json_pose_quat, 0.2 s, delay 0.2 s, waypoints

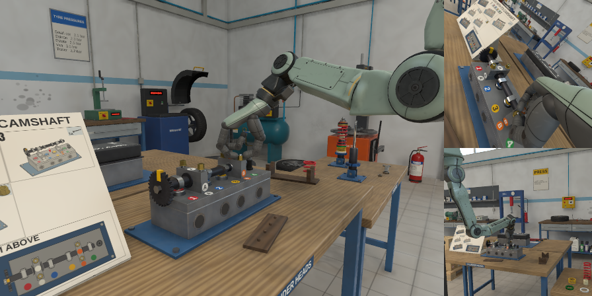R 601 62 982, 0 0 -100, 62 78 0, 3, tips 22 39 128, 25 69 130, 8 53 89, -13 48 80. Camera 11 483 1138, 84 -52 -17, -53 -85 -1
{"arm": {"position": [0.601, 0.062, 0.982], "rotation": [0.002, 0.331, 0.944, -0.001], "gripper": 0.003, "thumb": [0.022, 0.039, 0.128], "index": [0.025, 0.069, 0.130], "middle": [0.008, 0.053, 0.089], "ring": [-0.013, 0.048, 0.080]}}

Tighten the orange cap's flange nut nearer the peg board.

{"arm": {"position": [0.600, 0.061, 0.982], "rotation": [0.002, 0.505, 0.863, 0.000], "gripper": 0.000, "thumb": [0.025, 0.063, 0.117], "index": [0.028, 0.049, 0.118], "middle": [0.008, 0.052, 0.082], "ring": [-0.013, 0.048, 0.073]}}
